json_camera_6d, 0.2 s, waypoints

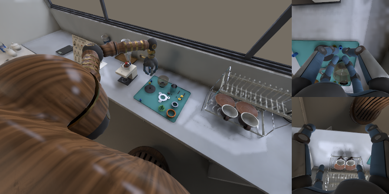R 574 260 248, 0 57 82, -30 -78 55, 195, tips 0 -110 179, 109 0 179, 0 109 179, -109 0 179. L 43 -238 965, 0 57 82, -19 -81 56, 21, tips 0 21 179, 20 0 179, 0 -20 179, -20 0 178. Base. Camera 1656, 0 -57 -82
{"right": {"position": [0.574, 0.260, 0.248], "rotation": [-0.954, 0.247, -0.172, -0.301, -0.781, 0.547], "gripper": 0.195, "thumb": [0.000, -0.110, 0.179], "index": [0.109, 0.000, 0.179], "middle": [0.000, 0.109, 0.179], "ring": [-0.109, 0.000, 0.179]}, "left": {"position": [0.043, -0.238, 0.965], "rotation": [-0.982, 0.153, -0.109, -0.187, -0.808, 0.558], "gripper": 0.021, "thumb": [0.000, 0.021, 0.179], "index": [0.020, 0.000, 0.179], "middle": [0.000, -0.020, 0.179], "ring": [-0.020, 0.000, 0.178]}, "base": [0.000, 0.000, 0.000]}

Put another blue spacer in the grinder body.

{"right": {"position": [0.574, 0.260, 0.248], "rotation": [-0.951, 0.252, -0.178, -0.308, -0.780, 0.544], "gripper": 0.195, "thumb": [0.000, -0.110, 0.179], "index": [0.109, 0.000, 0.179], "middle": [0.000, 0.109, 0.179], "ring": [-0.109, 0.000, 0.179]}, "left": {"position": [0.058, -0.213, 0.984], "rotation": [-0.983, 0.147, -0.106, -0.181, -0.809, 0.559], "gripper": 0.021, "thumb": [0.000, 0.020, 0.179], "index": [0.020, 0.000, 0.178], "middle": [0.000, -0.020, 0.179], "ring": [-0.020, 0.000, 0.178]}, "base": [0.000, 0.000, 0.000]}
